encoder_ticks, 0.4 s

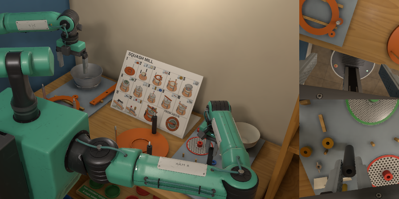R joints 102 82 -104 110 -89 88 -144, 485 -495 109, 0 0 -100, 15 99 0, 21. L joints 119 38 -92 110 -63 97 -107, 482 136 328, 0 0 -100, 0 -100 0, 110. Torso joints 623. Base. Camera -575 -683 1108, 74 33 -58, 42 -91 3
3210,2985,869,3296,1031,3045,406,21,3407,2484,1002,3300,1334,3154,832,110,623,0,0,2048

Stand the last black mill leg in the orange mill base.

3264,2940,897,3372,1081,3107,527,0,3407,2484,1002,3299,1335,3155,831,110,622,0,0,2048
